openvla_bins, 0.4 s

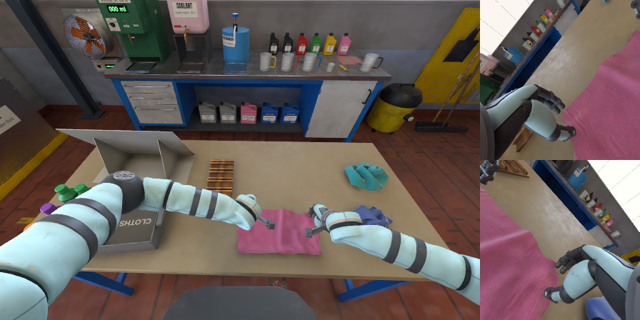R 260 218 643, 1 69 72, 12 -72 69, 38, tips 11 14 104, 19 65 106, 3 64 105. L 38 190 671, 0 69 72, -16 72 -68, 36, tips 12 -15 105, 18 -63 106, 3 -63 106. Base. Head 0 45. Camera 1505, 0 -69 -72

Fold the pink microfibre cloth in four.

128 137 138 128 129 130 116 128 128 128 127 126 128 128 128 128 128 137 139 128 128 128 112 128 128 128 128 128 128 128 128 128 128 128 128 128 128
